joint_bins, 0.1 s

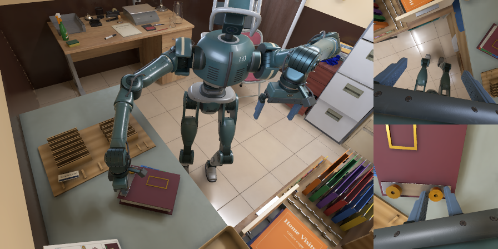R joints 88 42 -108 45 -77 76 -93, 584 -438 84, 0 0 -100, 100 8 0, 33. L joints 132 15 -112 68 -49 98 -133, 492 86 420, 0 0 -100, 0 -100 0, 110. Torso joints 398. Base. Camera 986 -265 889, -68 8 -73, 4 100 8

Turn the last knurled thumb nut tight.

127 128 131 128 126 129 86 76 128 128 128 128 128 128 128 255 128 128 128 128
